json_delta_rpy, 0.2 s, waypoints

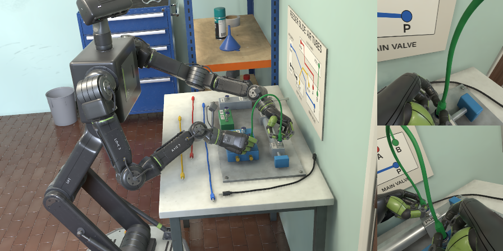R 551 -29 887, 58 62 -52, 77 -62 11, 0, tips 23 40 103, 19 61 107, 6 45 62, -10 43 56, -22 42 51. L 651 -27 889, -9 -72 -69, -99 13 -1, 1, tips 24 -35 106, 19 -59 106, 6 -45 62, -10 -43 56, -22 -42 51. Base. Camera 617 -1653 1802, -17 87 -46, 99 15 -8

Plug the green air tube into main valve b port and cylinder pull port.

{"right": {"position": {"x": -0.8, "y": -0.4, "z": -6.1}, "rotation": {"roll": 0.1, "pitch": 1.5, "yaw": -0.3}, "thumb": {"thumb_x": -2.7, "thumb_y": 16.9, "thumb_z": -10.5}, "index": {"index_x": 3.5, "index_y": -20.2, "index_z": -13.5}, "middle": {"middle_x": 0.0, "middle_y": 0.0, "middle_z": -0.1}, "ring": {"ring_x": -0.1, "ring_y": 0.2, "ring_z": -0.2}, "little": {"little_x": 0.0, "little_y": 0.0, "little_z": 0.6}}, "left": {"position": {"x": -1.6, "y": 1.0, "z": -6.1}, "rotation": {"roll": 0.8, "pitch": 1.2, "yaw": -0.1}, "grip": 0.00, "thumb": {"thumb_x": -1.4, "thumb_y": -22.0, "thumb_z": -13.8}, "index": {"index_x": 4.2, "index_y": 19.3, "index_z": -12.3}, "middle": {"middle_x": 0.0, "middle_y": 0.3, "middle_z": 0.7}, "ring": {"ring_x": -0.3, "ring_y": 0.1, "ring_z": 0.4}, "little": {"little_x": 0.1, "little_y": 0.2, "little_z": 0.3}}, "base": {"forward": 0.0, "left": -0.1, "turn_left": 0.0}}
